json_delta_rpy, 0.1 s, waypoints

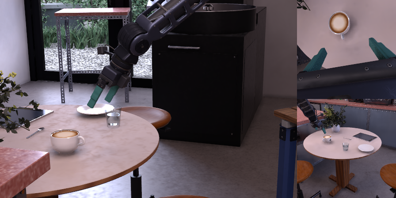R 441 855 169, 30 41 -86, 68 -72 -11, 110. Camera -961 1366 572, 87 -42 -26, -44 -90 -2

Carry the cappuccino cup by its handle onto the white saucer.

{"arm": {"position": {"x": -16.1, "y": 50.6, "z": -14.9}, "rotation": {"roll": -2.5, "pitch": -6.2, "yaw": 0.1}}}
